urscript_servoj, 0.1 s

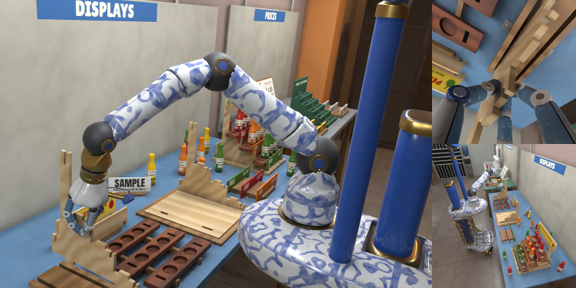R joints -19 50 37 83 -48 53 -18, 513 368 177, 22 1 -98, -1 100 0, 3, tips 0 -13 146, 3 6 145, -7 6 144. Torso joints 593. Base. Camera -145 1007 715, 42 -85 -32, -88 -47 9
servoj([-0.3364, 0.8751, 0.6534, 1.4484, -0.8295, 0.9286, -0.3096])
rq_move(250)
set_thumb([0.000, -0.013, 0.146])
set_index([0.003, 0.006, 0.145])
set_middle([-0.007, 0.006, 0.144])
set_torso([0.593])
set_base([0.000, 0.000, 0.0000])

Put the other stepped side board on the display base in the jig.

servoj([-0.2110, 0.7754, 0.6608, 1.6211, -0.8134, 0.8530, -0.3459])
rq_move(207)
set_thumb([0.000, 0.013, 0.128])
set_index([-0.025, -0.015, 0.118])
set_middle([0.018, -0.011, 0.121])
